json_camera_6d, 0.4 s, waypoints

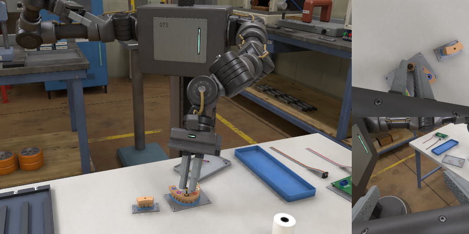R -272 -316 1179, 89 46 -2, -15 26 -95, 110. L 27 151 785, -17 98 -11, -90 -11 43, 13. Camera 480, 0 -93 -37
{"right": {"position": [-0.272, -0.316, 1.179], "rotation": [0.433, -0.848, -0.306, -0.153, 0.265, -0.952], "gripper": 0.110}, "left": {"position": [0.027, 0.151, 0.785], "rotation": [-0.406, -0.175, -0.897, -0.897, -0.109, 0.428], "gripper": 0.013}}

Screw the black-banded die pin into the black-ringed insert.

{"right": {"position": [-0.272, -0.316, 1.179], "rotation": [0.433, -0.848, -0.305, -0.153, 0.265, -0.952], "gripper": 0.110}, "left": {"position": [0.026, 0.150, 0.784], "rotation": [0.505, -0.017, -0.863, -0.846, -0.211, -0.490], "gripper": 0.013}}
